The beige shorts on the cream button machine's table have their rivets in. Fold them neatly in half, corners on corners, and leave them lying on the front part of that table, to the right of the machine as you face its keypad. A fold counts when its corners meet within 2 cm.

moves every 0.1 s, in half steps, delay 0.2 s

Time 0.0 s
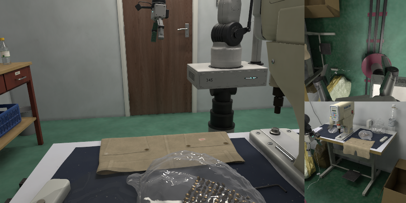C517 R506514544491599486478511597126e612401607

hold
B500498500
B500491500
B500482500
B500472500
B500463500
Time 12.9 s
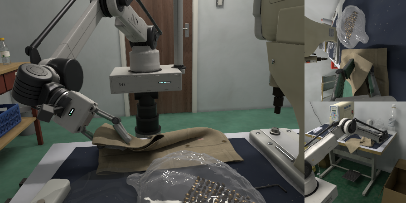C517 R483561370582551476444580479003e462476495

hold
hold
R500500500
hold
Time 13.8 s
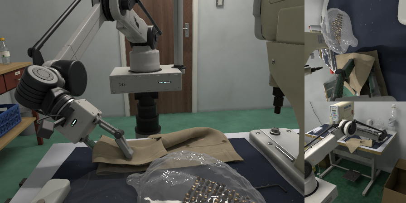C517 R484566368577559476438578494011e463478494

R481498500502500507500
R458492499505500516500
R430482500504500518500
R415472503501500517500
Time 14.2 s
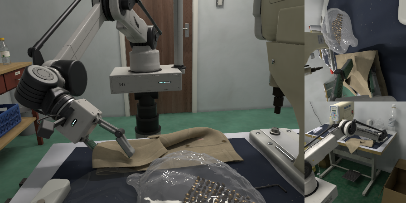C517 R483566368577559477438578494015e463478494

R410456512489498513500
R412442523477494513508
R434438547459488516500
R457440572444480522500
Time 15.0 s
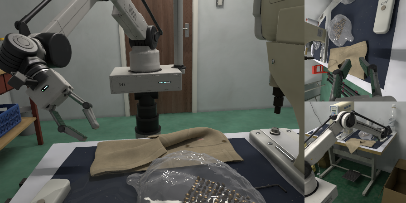C517 R462553378566566465425559469030e458456506

R548484640425470574509
R575490635431472580500
R594494622439472587506
R604502600448474594500
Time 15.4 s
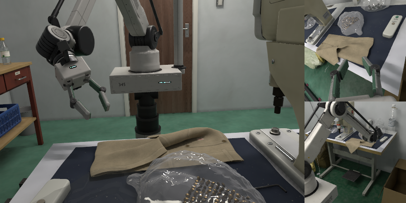C517 R465548399552565444421511439046e464432524

R608514580456474599504
R610532562465474604500
R614548551474474605500
R615562540482476604500
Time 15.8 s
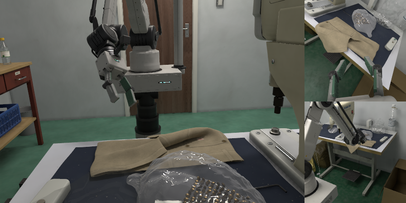C517 R481548417528565429441453434056e478419537

R615570534489476604505
R613576523499476605500
R613578516506476609503
R611580508511476611500
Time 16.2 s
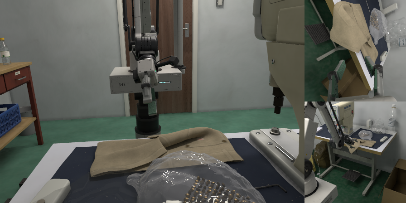C517 R499557424500564423488423437061e494421533

R608582504518478611500
R604586503522480611500
R601588500527484608503
R595588498532486606500
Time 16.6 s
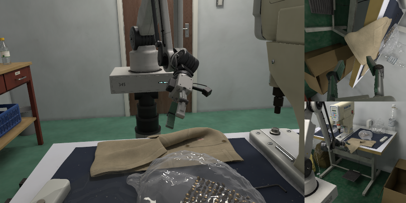C517 R518570427473558423543436436064e517434522

R586582495535490598500
R560560497527494570500
R534534499
hold
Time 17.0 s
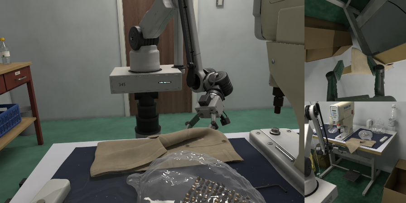C517 R533584426449547428575483436067e539455515

hold
hold
hold
R484506467487520513497
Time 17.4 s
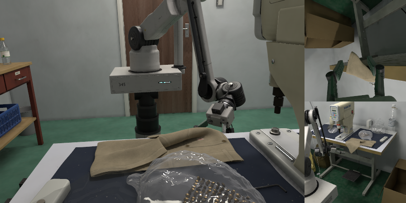C517 R538588426442542430577500436067e545463514

R468512439477538524491
R448518422473550529500
R433514429479550527490
R424510449485544520500
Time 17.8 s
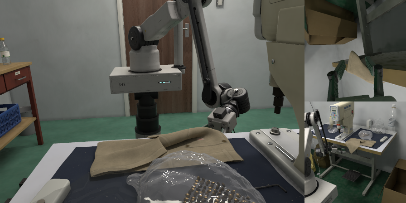C517 R535590420431533435569501427058e545469511

R425508465491534514460
R447504482496522507460
R469502492497510503460
R490500499497504501470
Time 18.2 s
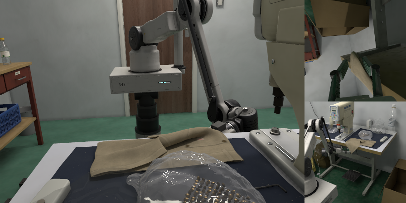C517 R523591412415520452549500413036e543485503

hold
R500500500500500500500
hold
hold
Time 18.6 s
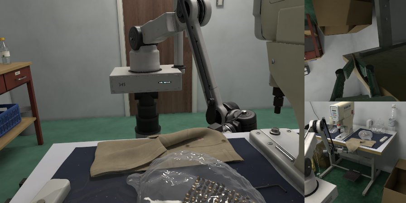C517 R521591412413519454547500412003e541487502

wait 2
R505484516525494515500
R509466530549486529500
R513448542570480542500
R515442543581476548500
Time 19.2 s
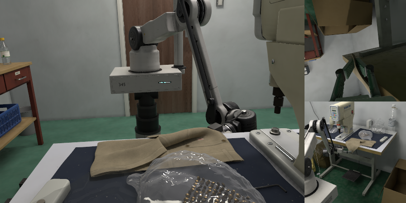C517 R521591412413519454547503412003e541486502

R514442534584476551500
R514442521586474552500
R509444509585474554500
R510444501583472555500
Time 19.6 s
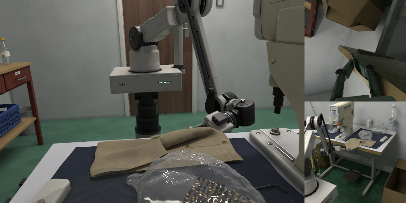C517 R523582418415518450551549430003e543477506

R509446497583470555500
R508448494580468556500
R507448492580468558500
R508450490579468560500
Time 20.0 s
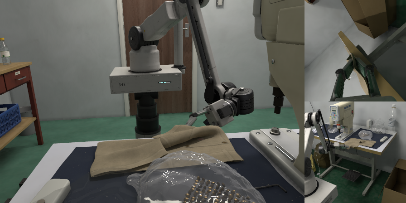C517 R525573419418517446538588470003e542468509

R508450488577466561500
R511452487576466563500
R513454481574464563500
R516456476573462564500
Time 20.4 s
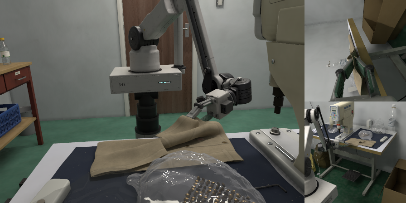C517 R526565418422517439508598518003e540460513

R520458466571460566500
R521458461569458565500
R527460452566456566500
R528460448564454568500
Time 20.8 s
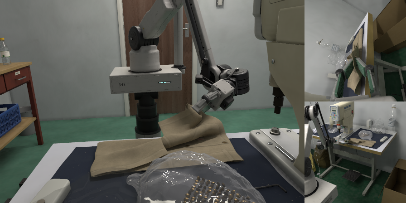C517 R529558414430518431468579553003e537453516

R530462442561452569500
R530466442556452565500
R523476457541464547500
R514486477523478527500
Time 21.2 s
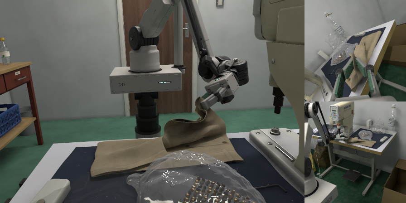C517 R533551406440521423432537563003e534447518

R505494491
hold
hold
hold
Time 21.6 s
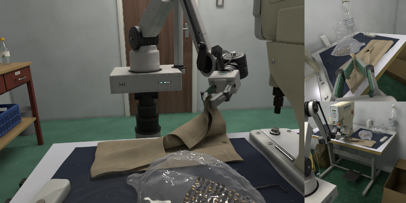C517 R536548401448524418417510555003e531444519

hold
hold
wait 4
R504506474520480515500
R511510447540460532500
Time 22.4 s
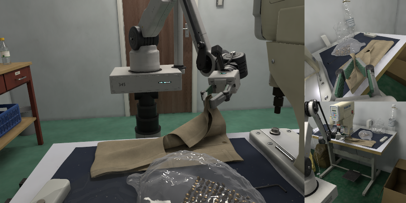C517 R536548400449524418417510555003e531444519

R515518423555444544500
R523526413556436546500
R527538414553438543500
R530550417547442537500
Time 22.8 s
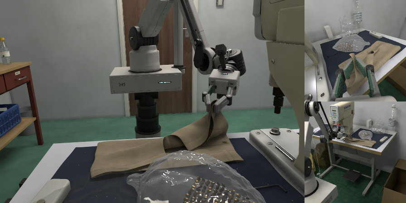C517 R537550394458532415409491541003e528442519

R526558429539452528500
R518562441532462519500
R511562455522472509500
R503556465517480506500
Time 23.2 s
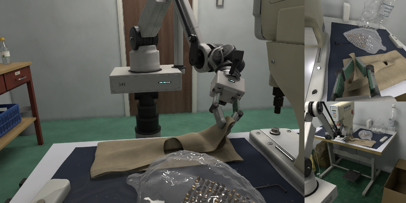C517 R541557381476549416407463506003e523445514

R501540479
hold
hold
hold
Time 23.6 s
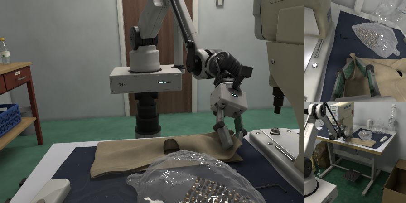C517 R542566374484557419409459489003e521451509

hold
R498502499500500500514
hold
hold
hold
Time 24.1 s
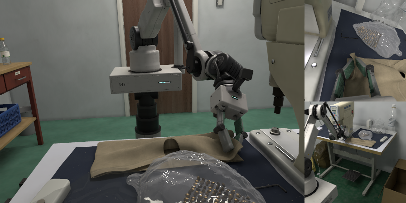C517 R542567374484557420410459488003e521451509

hold
hold
R502488507501502498500
R502464520503504492500
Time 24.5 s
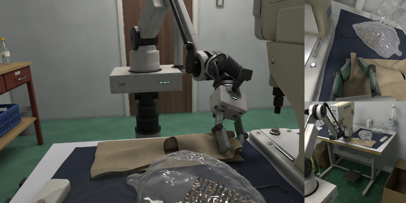C517 R542567374484557419410459489016e521451509

R497440539503510486509
R490422562501516477500
R484418585502522469531
R478418611504526463500
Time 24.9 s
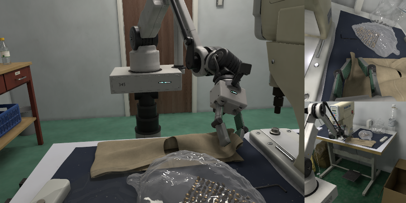C517 R542562376484558420408462490018e520447512

R478426630502528463531
R484436644501528466500
R493448654499524470518
R502456659500522475500
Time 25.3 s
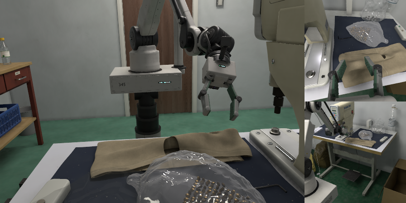C517 R539549392485562423402480502062e516431525

R510466659498518480518
R517476657499514485500
R518486628499510489500
R511494580
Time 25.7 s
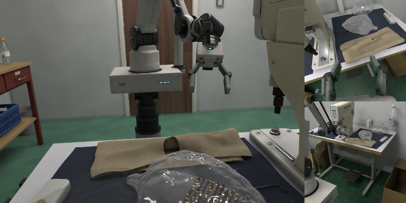C517 R539541418485564424401495515086e513418542

R507500536
hold
hold
R500500500
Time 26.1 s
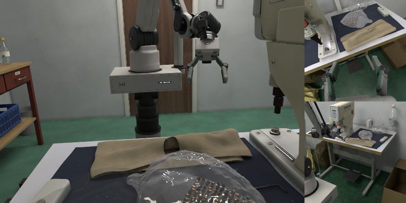C517 R541540434485564425402500519090e513413552

R499500491500500500475
R495502446
R489504393500500500460
R484512351500500500461
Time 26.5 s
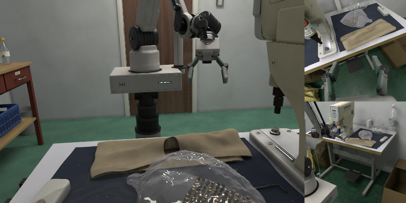C517 R541540434485564425402500519089e513413552

R483518336500500500460
R483526336500500500466
R484538339500498500467
R485552348
